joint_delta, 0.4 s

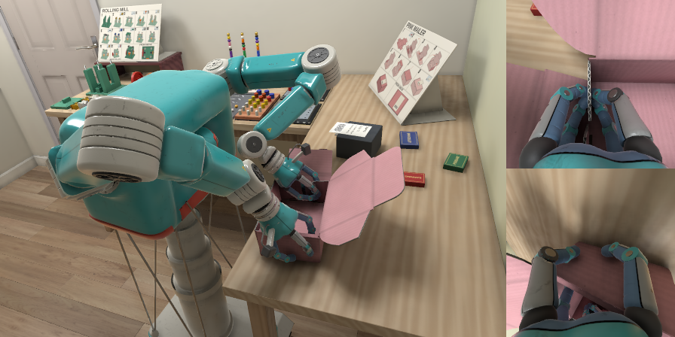R joints 119 48 -121 128 57 -38 -27, 429 -106 37, 41 25 -88, -80 56 -22, 52, tips 0 -29 123, 30 0 123, 0 36 123, -30 0 123. L joints 99 29 -100 131 47 -101 -87, 401 96 31, 73 15 -67, 60 -61 51, 0, tips 0 6 122, 9 0 122, 0 -8 122, -7 0 123. Torso joints 379. Base. Camera 647 -653 609, -42 74 -52, 90 43 -11

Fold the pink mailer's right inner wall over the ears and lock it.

R432490535526318356608485t500498500i502500500m500493500r498500500 L489482474492473494515499t500479485i471500476m500529475r531500473 T501 B500500500
